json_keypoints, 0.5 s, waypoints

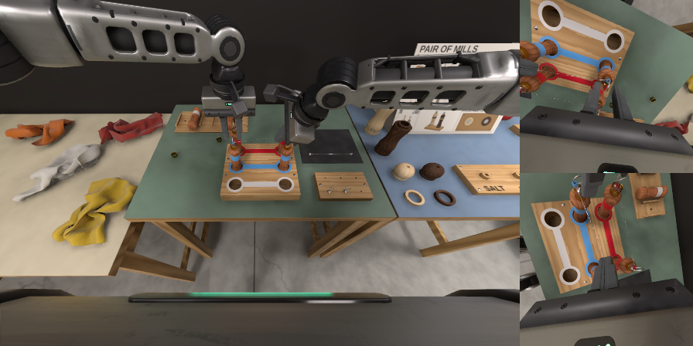R 466 -54 155, 34 33 -88, 93 -2 35, 0. L 463 73 168, 0 6 -100, -11 99 6, 22. Base. Head 0 55. Camera 112 0 488, 57 0 -82, 0 -100 0
{"right": {"points": [424.9, -94.3, 260.5, 456.2, -54.0, 151.4, 474.9, -54.3, 158.5]}, "left": {"points": [463.4, 65.7, 287.6, 460.5, 93.5, 169.1, 465.3, 51.6, 166.6]}, "base": [0.0, 0.0, 0.000], "head": [0.000, 0.959]}

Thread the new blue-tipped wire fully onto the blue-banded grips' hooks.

{"right": {"points": [372.4, -93.3, 223.5, 459.1, -53.6, 150.0, 470.7, -53.7, 166.3]}, "left": {"points": [462.6, 65.9, 309.1, 459.7, 93.7, 190.5, 464.5, 51.8, 188.1]}, "base": [-0.1, 0.0, 0.000]}
